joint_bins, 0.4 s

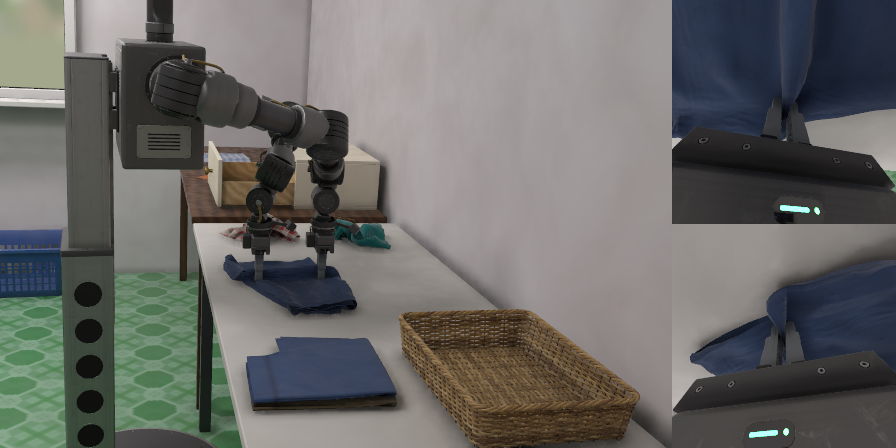R joints 76 -11 -120 65 -60 -1 -2, 485 32 21, 0 0 -100, -14 -99 0, 7. L joints 73 -2 -122 108 -65 -26 11, 314 37 21, 1 0 -100, -14 -99 0, 9. Torso joints 801. Base. Camera -114 -1879 666, 31 92 -24, 95 -30 6

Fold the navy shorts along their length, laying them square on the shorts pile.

136 131 134 140 121 128 134 10 136 128 134 140 120 133 140 13 128 128 128 128
